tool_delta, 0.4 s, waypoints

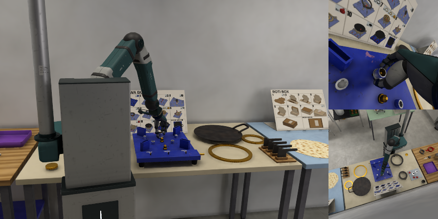R -7 577 1596, 0 100 0, 54 0 84, 42, tips 15 18 124, 24 75 125, 7 75 125. Base. Camera 1464, 1 26 97, 100 -3 0

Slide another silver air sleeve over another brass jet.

R500500480500500500502t500498500i500501501m500501500 B500500500
